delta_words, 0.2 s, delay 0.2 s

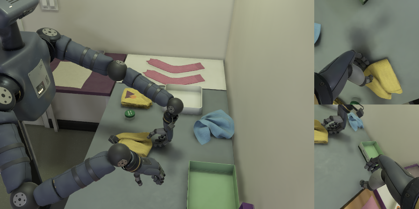R -28 894 723, -1 100 0, 88 1 47, 40, tips 15 19 125, 21 74 125, 4 74 125, -13 75 122, -28 77 109. L -10 997 1035, -80 60 9, -59 -80 7, 36, tips 15 -21 124, 21 -72 125, 4 -72 126, -13 -73 122, -28 -75 109. Base. Camera 1042, 1 60 80, 100 -1 0

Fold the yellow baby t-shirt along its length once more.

R open 1t500500500m500500500l500500500 L right 17 up 7 away 2 tipnear 2 cw 2 tipright 4 close 1t500501500i500499500m500500500r500500499l500500500 B500500500
